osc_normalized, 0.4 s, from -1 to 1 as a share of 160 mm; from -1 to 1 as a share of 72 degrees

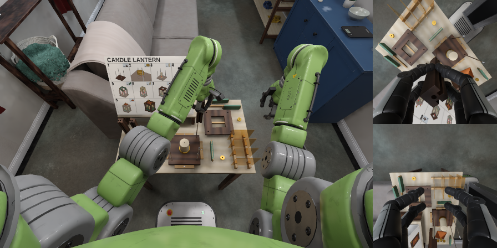R 495 -348 1106, 0 0 -100, -100 -1 0, 40, tips 19 -28 147, 18 28 147, -18 28 147, -18 -28 147. L 501 -62 1123, -1 -3 -100, -71 70 -2, 0, tips 19 7 146, 18 -7 146, -18 -9 147, -18 8 146. Base. Camera 101 -2 1674, 50 0 -87, 0 -100 0

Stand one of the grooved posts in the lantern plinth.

[-0.002, 0.000, 0.001, 0.000, 0.000, 0.000, 0.37, 0.000, 0.000, 0.000, 0.000, 0.000, 0.000, 0.000, 0.000, 0.000, 0.000, 0.000, 0.000, -0.002, 0.004, -0.085, 0.000, 0.000, 0.000, 1.00, 0.000, 0.000, 0.000, 0.000, 0.000, 0.000, 0.000, 0.000, 0.000, 0.000, 0.000, 0.000, 0.000, 0.000, 0.000]
